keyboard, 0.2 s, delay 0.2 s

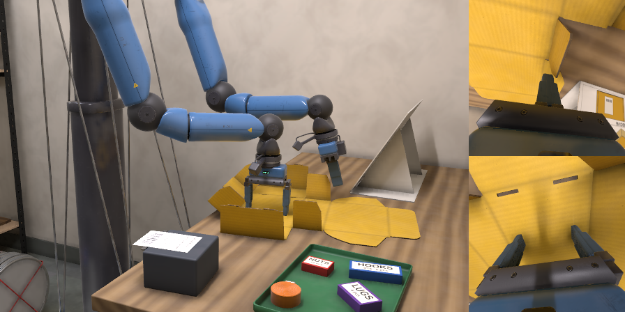R 95 439 1256, 0 100 0, -96 0 28, 93. L 306 391 1361, 27 96 -8, 28 0 96, 0. Base. Camera 454, 0 23 97, 100 -1 0

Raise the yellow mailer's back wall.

L> a11 r9 w3
